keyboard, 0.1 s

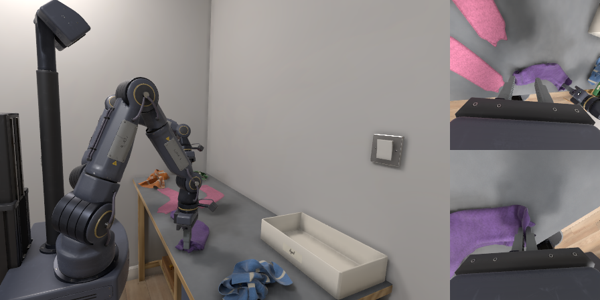R -111 450 826, -1 100 -1, -12 -2 -99, 4. L -157 310 1158, 18 94 -29, 49 -34 -80, 42. Base. Camera 1231, 1 14 99, 100 -4 0

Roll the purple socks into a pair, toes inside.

R> r7 w4 k2 x4
